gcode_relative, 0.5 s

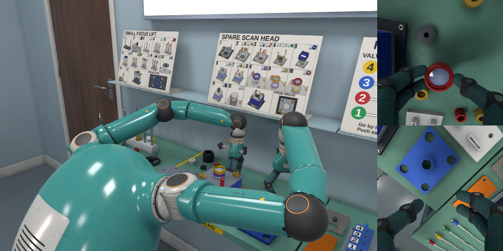R 369 -418 154, 0 0 -100, 71 -71 1, 48, tips 0 -33 145, 12 32 147, -12 32 146. L 538 -151 56, 2 -2 -100, 99 13 1, 36, tips 0 27 145, 12 -27 146, -12 -26 146. Base. Camera -390 -673 651, 72 61 -34, 65 -76 0

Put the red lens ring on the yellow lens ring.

T1 G91 G1 X0.0 Y0.0 Z0.0 A0.0 B0.0 C0.0 S47.8
T2 G91 G1 X-32.4 Y-13.4 Z99.5 A-8.0 B-0.7 C-27.5 S21.2
T2 M100 (thumb) 0.0 -2.3 -1.0
T2 M100 (index) 0.0 1.0 -1.0
T2 M100 (middle) 0.0 1.1 -1.0
